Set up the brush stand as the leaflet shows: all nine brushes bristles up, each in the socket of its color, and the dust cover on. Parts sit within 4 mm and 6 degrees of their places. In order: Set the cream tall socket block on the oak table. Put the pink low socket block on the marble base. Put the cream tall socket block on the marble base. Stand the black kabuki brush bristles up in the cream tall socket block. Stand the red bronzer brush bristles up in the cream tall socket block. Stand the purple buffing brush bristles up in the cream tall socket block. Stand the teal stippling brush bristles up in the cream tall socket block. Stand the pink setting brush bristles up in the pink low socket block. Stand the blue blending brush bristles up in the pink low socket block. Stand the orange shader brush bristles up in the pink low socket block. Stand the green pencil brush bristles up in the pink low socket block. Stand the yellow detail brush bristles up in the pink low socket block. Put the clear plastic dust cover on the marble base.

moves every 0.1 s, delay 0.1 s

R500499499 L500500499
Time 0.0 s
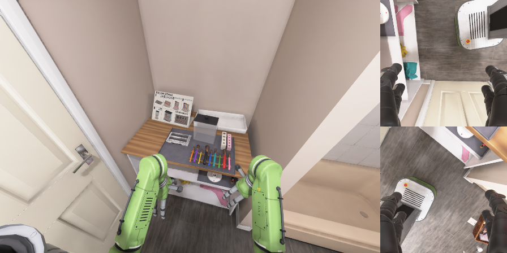C539 R559656318494599511591501541126t518426647i518574647m482574647r482426647e551627243 L473656316505600503473504404126t518574647i518426647m482426647r482574647e451621244

B503502500
B510506500
R499500500 B520512500
B531519499
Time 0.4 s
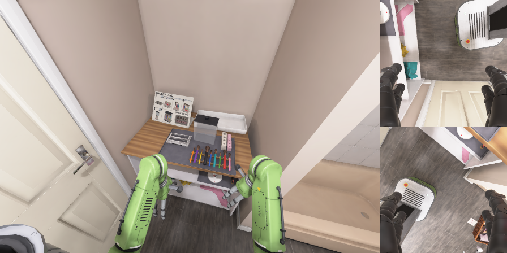C538 R558656319494599512591501541126t518426647i518574647m482574647r482426647e549627245 L472655317505600503473505404126t518574647i518426647m482426647r482574647e450621247

B541525499
B548529499
B554532500
B557535499
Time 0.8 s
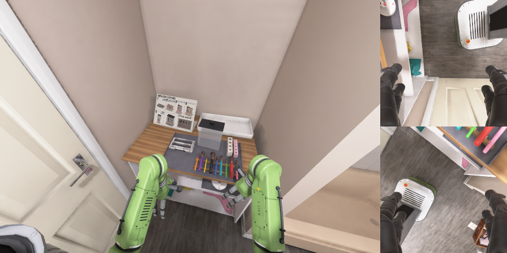C539 R559656318494599511591501541126t518426647i518574647m482574647r482426647e551627243 L473656316505600503473504404126t518574647i518426647m482426647r482574647e451621244

B559536499
B558535499
B556534500
L500499499 B551531499
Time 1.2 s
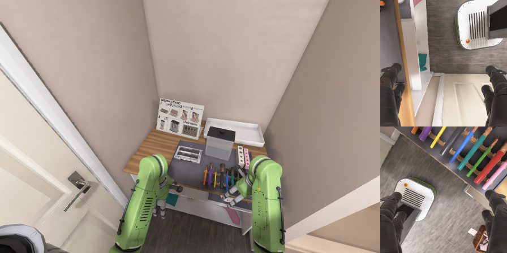C539 R559656318494599511591501541126t518426647i518574647m482574647r482426647e551627242 L473656315505600503473504404126t518574647i518426647m482426647r482574647e451621244

B545527499
B537522499
B527517500
B517511500
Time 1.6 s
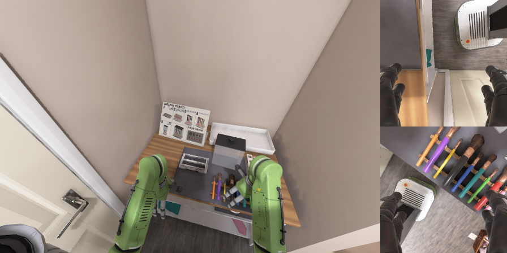C539 R559656317495599511591500541126t518426647i518574647m482574647r482426647e551627241 L473656315505600502473504404126t518574647i518426647m482426647r482574647e452621242

hold
hold
hold
hold
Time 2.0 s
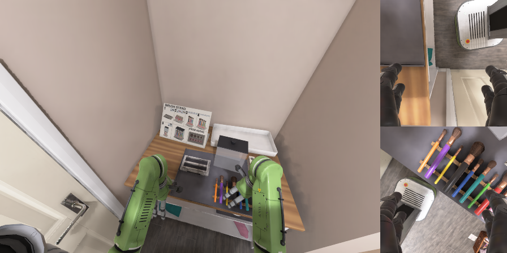C538 R559656318494599511591501541126t518426647i518574647m482574647r482426647e551627243 L473655315505600503473504404126t518574647i518426647m482426647r482574647e451621244

hold
hold
hold
hold
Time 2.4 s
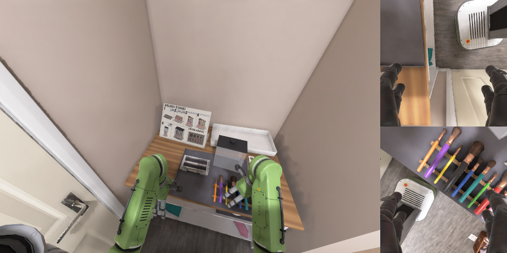C539 R559656318494599511591501541126t518426647i518574647m482574647r482426647e551627243 L473656316505600503473504404126t518574647i518426647m482426647r482574647e451621244

hold
hold
R502500502500497499500t500506500i500494500m500494500r500506500
R503500506499494497500t500512500i500489500m500489500r500511500
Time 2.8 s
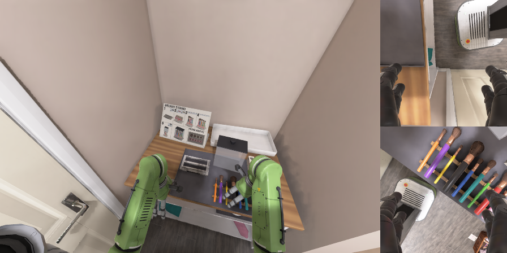C538 R559656319495599511591500542126t518427647i518573647m482573647r482427647e551627244 L473656316505600503473504404126t518574647i518426647m482426647r482574647e451621245

R503501508499489495500i500489500m500489500r500511500
R504501509498485494500t500509499i500489499m500489499r500511499
R506501508498483494500t500506500i500489500m500489500r500511500
R508500508499482495500t500506500i500489500m500489500r500511500
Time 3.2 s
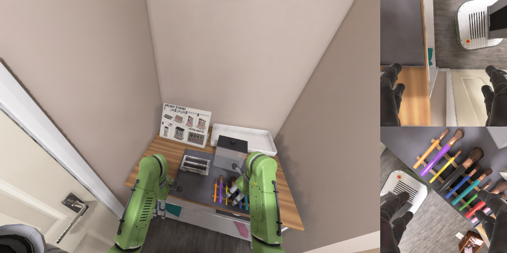C539 R561656322500600507581495559101t518441646i518558647m482558647r482442647e551625247 L473656316505600503473504404126t518574647i518426647m482426647r482574647e451621244

R509501507500481495500t500506500i500488500m500488500r500512500
R509501507500480495500t500507500i500489500m500489500r500511500
R510502506499481495500t500507500i500489500m500489500r500511500
R510502506499481496500t500508500i500488500m500488500r500512500
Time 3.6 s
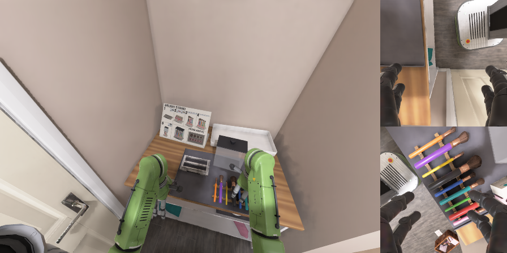C539 R565657325505600507561491579080t518449647i518545647m482545647r482455647e552624250 L473656316505600503473504404126t518574647i518426647m482426647r482574647e451621244

R511502506500481496500t500508500i500488500m500488500r500512500
R512502506500481496500t500509500i500495500m500495500r500505500
R512503506500481497500t500509500i500495500m500495500r500505500
R513503507500480498500t500510500e502497505
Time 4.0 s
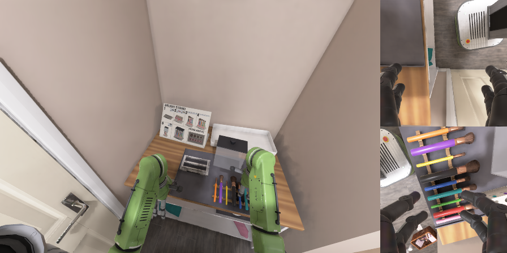C539 R570659328508599508537490592060t518459647i518535647m482535647r482465647e552623252 L473656316505600503473504404126t518574647i518426647m482426647r482574647e451621244

R513502507500480498500t500502500i500494499m500494499r500506499e503497505
R514502507500480498500t500510498i500482496m500482496r500518496e503497504
R514503507500481498500t500504500i500499500m500499500r500501500e503498505 Le500501500
R514502508500481498500t500509499i500493499m500493499r500507499
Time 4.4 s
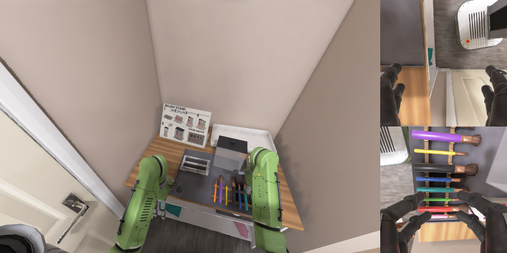C539 R576661332508599509509490599039t518468646i518523645m482523645r482477645e554623255 L473657316505600503473504404126t518574647i518426647m482426647r482574647e451622244

R514503508500480498500t500499501i500509502m500509502r500491502
R515502509500480498500
R515502510500481498500
R515502511500481499500
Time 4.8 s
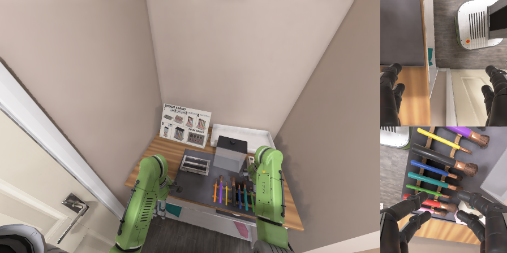C539 R582662336507599511480491598047t518468647i518531647m482531647r482469647e556622258 L473657316505600503473504404126t518574647i518426647m482426647r482574647e451622244

R515503511499480499500
R515503512499480499500
R514503513499481499500
R515503514500481499500
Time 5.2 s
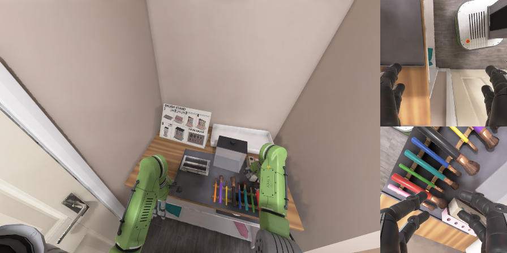C539 R588664341505599511454493588049t518468647i518532647m482532647r482468647e559620264 L473657316505600503473504404126t518574647i518426647m482426647r482574647e451622244

R514503516500480499500
R515502517499480498500
R514503518499481498500
R513503520499481498500
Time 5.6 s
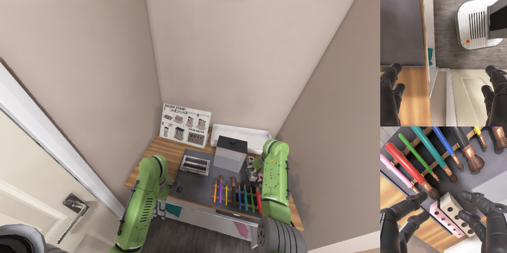C539 R595666348504599510431495572049t518468647i518532647m482532647r482468647e564618272 L473657316505600503473504404126t518574647i518426647m482426647r482574647e451622244

R512503522499481498500
R512502524499481498500
R511503526499480498500
R510504527499481498500
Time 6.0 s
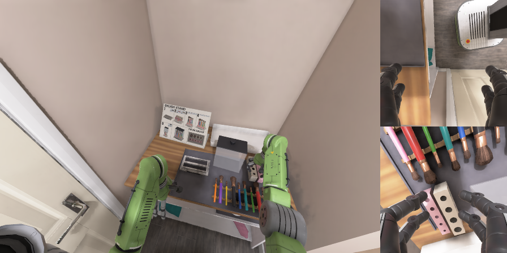C539 R600667359503600508413499550049t518468647i518532647m482532647r482468647e568613283 L473657315505600503473504404126t518574647i518426647m482426647r482574647e451622244

R508505529500481497500
R506506530500482497500
R503507525500487497500
R501507517501492498500
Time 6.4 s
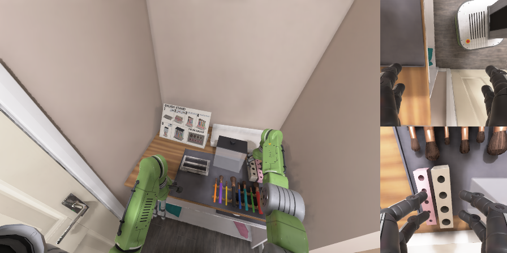C539 R603670370504600507404502527049t518468647i518532647m482532647r482468647e572608294 L473657315505600503473504404126t518574647i518426647m482426647r482574647e451622244

R500505508501496498500
hold
R499499499
hold
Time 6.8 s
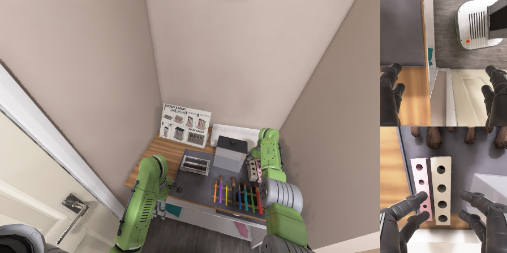C539 R603672373506600508403504524049t518468647i518532647m482532647r482468647e572608296 L473656315505600503473504404126t518574647i518426647m482426647r482574647e451622244

hold
hold
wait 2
R499498498
hold
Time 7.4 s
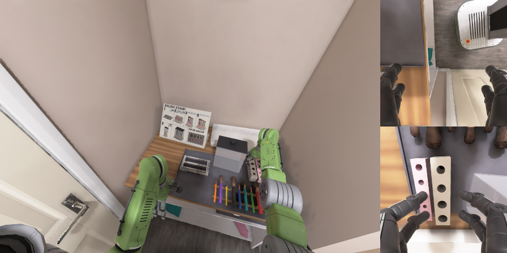C539 R603672373506600508403504524049t518468647i518532647m482532647r482468647e572608295 L473657315505600503473504404126t518574647i518426647m482426647r482574647e451622244

hold
hold
R501507501
R504514503
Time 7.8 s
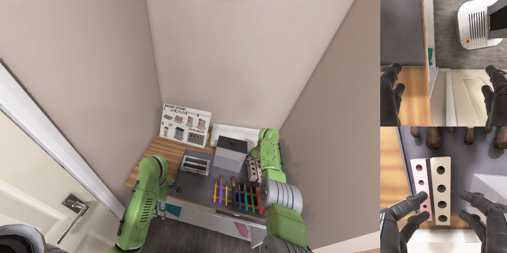C539 R603672373506600508403504524049t518468647i518532647m482532647r482468647e572609296 L473656315505600503473504404126t518574647i518426647m482426647r482574647e451622244

R505518504
R504518503
R501518501
R500515499
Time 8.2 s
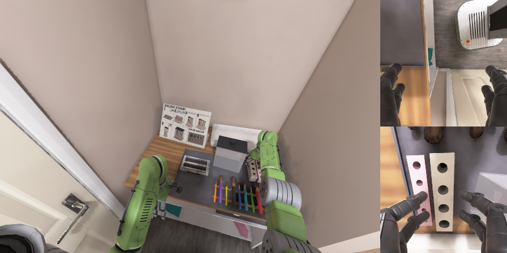C539 R605680374506600507403504524049t518468647i518532647m482532647r482468647e573610298 L473657315505600503473504404126t518574647i518426647m482426647r482574647e451622244

R499508499
hold
R499499499
R499499498500500501500
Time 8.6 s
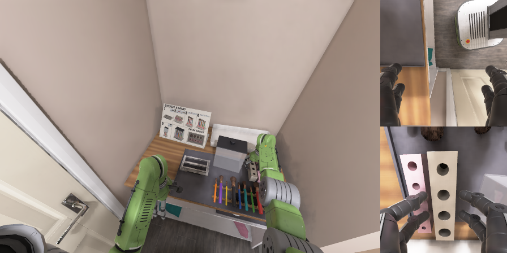C539 R605683374506600508403504524049t518468647i518532647m482532647r482468647e573611298 L473656315505600503473504404126t518574647i518426647m482426647r482574647e451622244

hold
hold
Rt500503500i500497500m500497500r500503500
R499499499t500505500i500495500m500495500r500505500
Rt500505500i500495500m500495500r500505500
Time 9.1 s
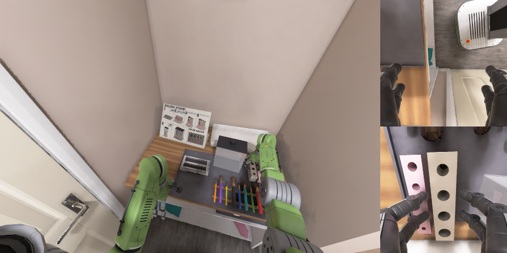C539 R605683374505600508403503524047t518469647i518531647m482531647r482469647e573611298 L473657315505600503473504404126t518574647i518426647m482426647r482574647e451622244

Rt500505500i500495500m500495500r500505500
Rt500505500i500495500m500495500r500505500
Rt500505500i500495500m500495500r500505500
Rt500505500i500495500m500495500r500505500
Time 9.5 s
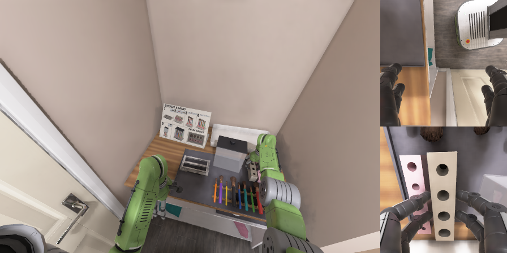C539 R605683374505600508403503524035t518475647i518526647m482526647r482475647e573611298 L473657315505600503473504404126t518574647i518426647m482426647r482574647e451622244

Rt500502499i500498499m500498499r500502499
Rt500508497i500489496m500489496r500511496
Rt500514495i500479493m500479493r500520493
R499498499t500518493i500474490m500474490r500525490
R499491499
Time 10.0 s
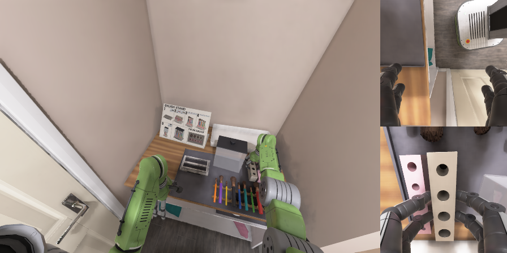C539 R605683374505600508403503524031t518477646i518524646m482523646r482477646e573611298 L473657315505600503473504404126t518574647i518426647m482426647r482574647e451622244

R500481498
R501467494500499499500t500517494
R501458488500497500500
R499453478500495500500
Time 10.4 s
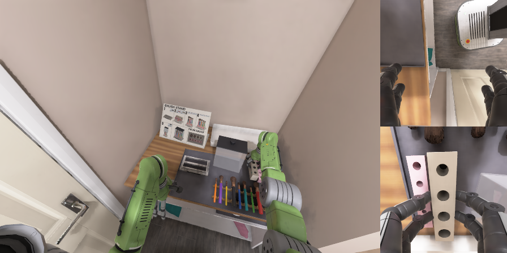C539 R605672372505600508403503522030t518477646i518523646m482523646r482477646e573609295 L473657315505600503473504404126t518574647i518426647m482426647r482574647e451622243

R497455469499493500500
R490462461499491501500
R483469457498489501500
R473480456498487501500
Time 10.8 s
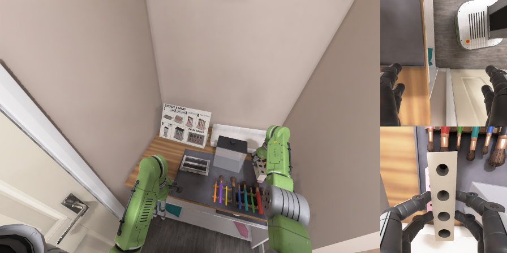C539 R602658360504600509401502512030t518477646i518523646m482523646r482477646e569608282 L473656315505600503473504404126t518574647i518426647m482426647r482574647e451622244

R464488459498486501500
R457496465498486501500e478511467
R453500470499486500500e479518471 Le500500501
R449505476499486500500
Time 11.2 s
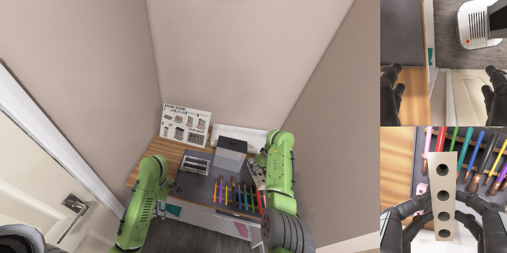C539 R588653345502600509400502493030t518477646i518523646m482523646r482477646e560612268 L473656316505600503473504404126t518574647i518426647m482426647r482574647e451621244

R447507481499486501500
R446510485499486501500
R446511489499487501500
R446513493499487500500
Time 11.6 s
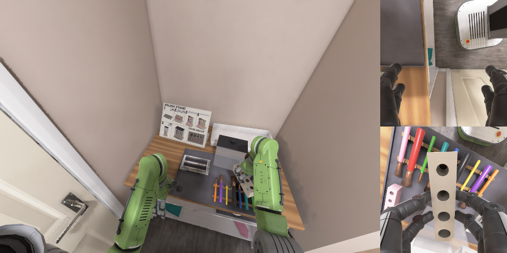C539 R566656338500600509404503474030t518477646i518523646m482523646r482477646e553615259 L473655316505600503473504404126t518574647i518426647m482426647r482574647e451620244

R446513496500487501500
R446514499500487501500
R446514502500488501500
R447515505500488501500
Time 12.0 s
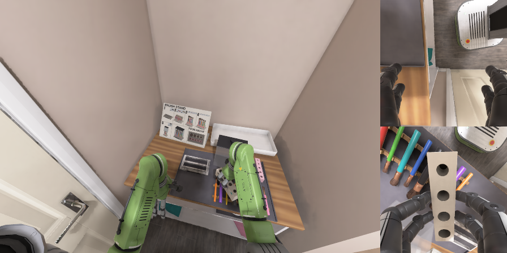C539 R544661337499600508410503457030t518477646i518523646m482523646r482477646e548619258 L473655316505600503473504404126t518574647i518426647m482426647r482574647e451620244

R447516507501488501500
R449518509501487501500
R451520511501488500500
R459522512501490501500
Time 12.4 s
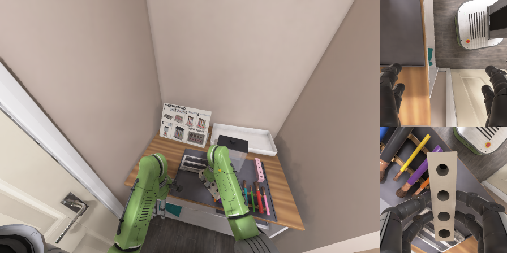C539 R523669341498600508419503442030t518477646i518523646m482523646r482477646e543623264 L473655316505600503473504404126t518574647i518426647m482426647r482574647e451620244

R469522510501492501500
R482519506501495501500
R493514502
R499510500501499501500
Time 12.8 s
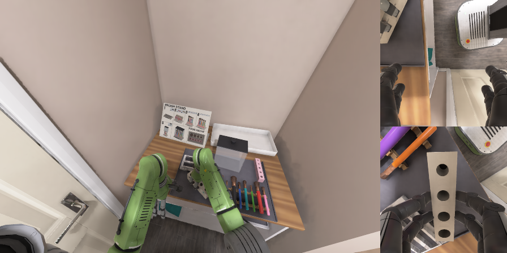C539 R512678344497600508425503434030t518477646i518523646m482523646r482477646e540625267 L473655315505600503473504404126t518574647i518426647m482426647r482574647e451620244

R501508499
hold
hold
R500499500
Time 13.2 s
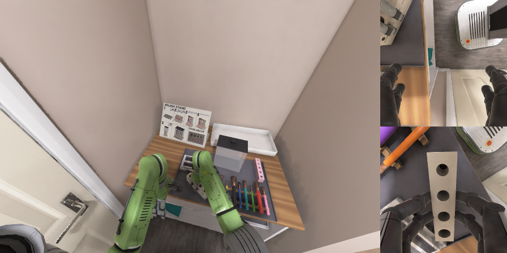C539 R512681345496600508425503434030t518477646i518523646m482523646r482477646e540626267 L473655315505600503473504404126t518574647i518426647m482426647r482574647e451620244

hold
Rt500513496i500481494m500481494r500518494
Rt500504499i500493499m500493499r500506499
Rt500499500i500501500m500501500r500499500
Rt500499500i500501500m500501500r500499500
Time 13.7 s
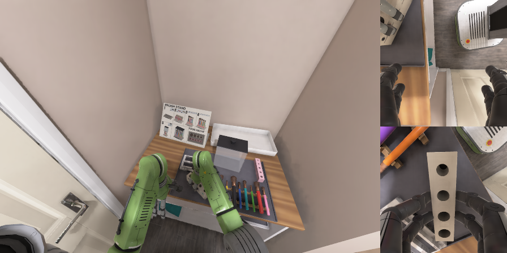C539 R512681345496600508425503434032t518476646i518524647m482524647r482476646e540626267 L473655315505600503473504404126t518574647i518426647m482426647r482574647e451620244

Rt500498500i500502500m500502500r500498500
Rt500498500i500502500r500498500
Rt500497500i500503500m500503500r500497500
R500500498
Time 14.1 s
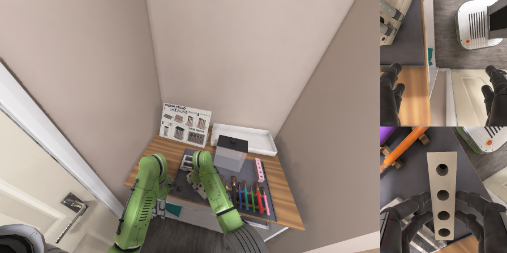C539 R512681345496600508425503434038t518473647i518527647m482526647r482473647e540626267 L473655315505600503473504404126t518574647i518426647m482426647r482574647e451620244

Rt500498500r500498500
Ri500501500m500502500
R501498499t500499500i500501500r500499500
R501492499
R501486499r500499500
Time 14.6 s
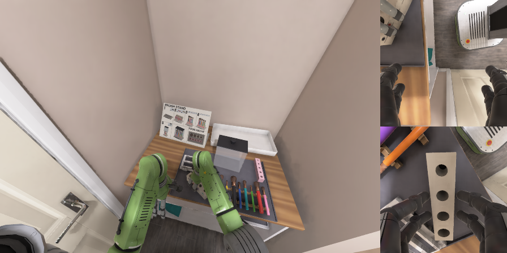C539 R512680345496600508425503434042t518471647i518529647m482529647r482471647e540626267 L473655316505600503473504404126t518574647i518426647m482426647r482574647e451620244

R502482499500498499500
R504482497500496499500
R509486494499491497500
R516491492499486495500
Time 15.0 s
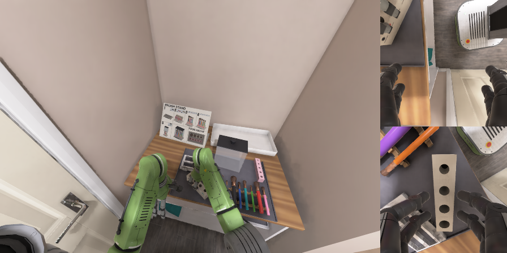C539 R513674344497600509428504431042t518471647i518529647m482529647r482471647e540623267 L473655316505600503473504404126t518574647i518426647m482426647r482574647e451620244

R521495491499482494500
R524495491499481495500
R526496491499481495500
R527497492500481494500
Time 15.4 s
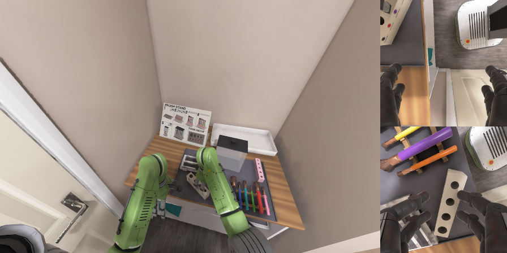C539 R522671341502600507448507415042t518471647i518529647m482529647r482471647e543621263 L473655316505600503473504404126t518574647i518426647m482426647r482574647e451620244

R529498493500481494500
R530498494500481494500e507500489
R531499495501481495500e507502489
R532499497501481495500e507505490
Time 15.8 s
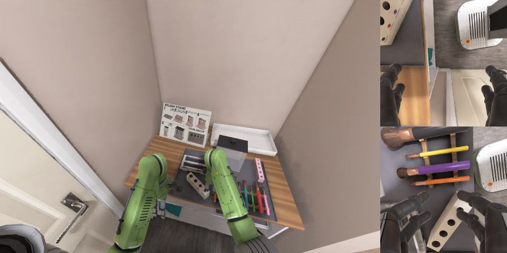C539 R534671338508599509474510404042t518471647i518529647m482529647r482471647e546621258 L473655316505600503473504404126t518574647i518426647m482426647r482574647e451620244

R533499498501481496500e507506492 Le500499500
R534500499501481496500
R535500501501481496500
R535500503501481496500
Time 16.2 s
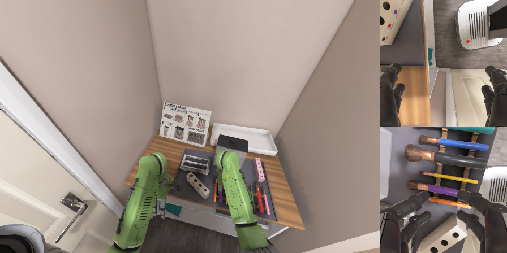C539 R548670338510599513501513401042t518471647i518529647m482529647r482471647e549622254 L473654316505600503473504404126t518574647i518426647m482426647r482574647e451619244

R536500505501480497500
R536501506501480497500
R537501507502481497500
R537501509502481498500
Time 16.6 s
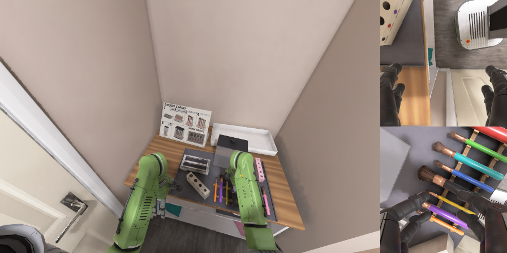C539 R563671341509598516529513405042t518471647i518529647m482529647r482471647e551622255 L473654316505600503473504404126t518574647i518426647m482426647r482574647e451619244

R537501511501480498500
R537501512501480498500
R537502514501480498500
R537502515501481499500
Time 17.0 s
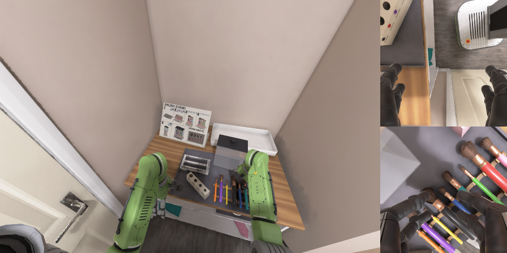C539 R578671346506598520555513418042t518471647i518529647m482529647r482471647e556621260 L473654316505600503473504404126t518574647i518426647m482426647r482574647e451619244

R537502518501481499500
R537502519501480499500
R536503521500480499500
R535503523500480500500
